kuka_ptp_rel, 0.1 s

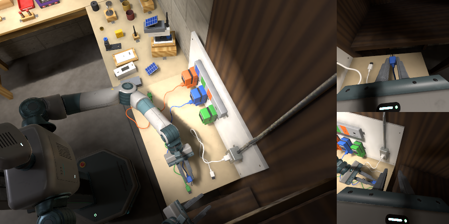R joints 95 75 -67 125 -104 73 40, 615 -376 316, 75 17 -64, 21 -98 -1, 39. L joints 70 5 -69 86 -103 58 -13, 616 -258 97, 6 -75 -65, -100 -8 -1, 24. Torso joints 690. Base. Camera 522 -335 1278, 10 34 -93, 93 -37 -3

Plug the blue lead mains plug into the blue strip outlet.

L: PTP_REL {A1 1.95, A2 -0.22, A3 0.62, A4 1.02, A5 -1.63, A6 1.41, A7 4.74}
L: GRIP(0.0)
